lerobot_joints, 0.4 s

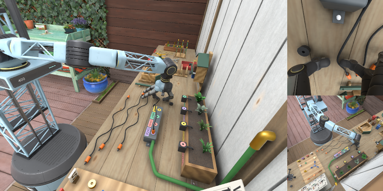R joints 4 84 66 47 122 -75 31, 913 311 9, -8 17 -98, -99 -11 6, 25, tips 0 -26 158, 30 125 157, 0 23 160, -30 125 157. Torso joints 542. Camera 1020 -504 586, -23 79 -56, 95 31 5
{"j1.pos": 3.7, "j2.pos": 83.8, "j3.pos": 65.9, "j4.pos": 46.9, "j5.pos": 122.4, "j6.pos": -74.6, "j7.pos": 30.8, "grip.pos": 17, "thumb_x.pos": 0.0, "thumb_y.pos": -25.6, "thumb_z.pos": 157.8, "index_x.pos": 30.3, "index_y.pos": 125.0, "index_z.pos": 156.6, "middle_x.pos": 0.0, "middle_y.pos": 23.0, "middle_z.pos": 160.2, "ring_x.pos": -30.3, "ring_y.pos": 124.6, "ring_z.pos": 156.9, "t1.pos": 542.4}

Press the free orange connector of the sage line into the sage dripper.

{"j1.pos": 0.2, "j2.pos": 84.4, "j3.pos": 66.8, "j4.pos": 39.5, "j5.pos": 123.1, "j6.pos": -77.5, "j7.pos": 28.0, "grip.pos": 16, "thumb_x.pos": 0.0, "thumb_y.pos": -25.8, "thumb_z.pos": 157.9, "index_x.pos": 30.3, "index_y.pos": 125.3, "index_z.pos": 156.2, "middle_x.pos": 0.0, "middle_y.pos": 23.4, "middle_z.pos": 160.2, "ring_x.pos": -30.3, "ring_y.pos": 124.7, "ring_z.pos": 156.9, "t1.pos": 542.4}
